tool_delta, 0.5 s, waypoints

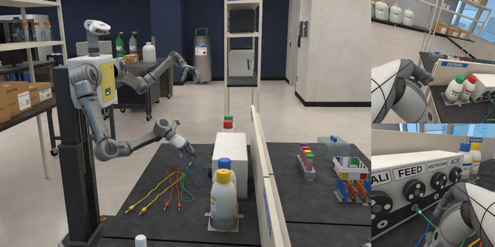R 21 675 1792, 55 82 15, 40 -11 -91, 19, tips 16 26 122, 17 75 123, 7 47 80, -11 43 71. L 23 366 2492, -10 64 -76, -99 0 14, 104, tips 9 10 133, 25 -112 135, 7 -113 135, -11 -113 131. Base. Camera 772, -1 27 96, 100 3 0

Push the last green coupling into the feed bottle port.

R500454490530490452500t500500500i500501500m500500500r500500500 L500500500t500500500m500500500 B500500500
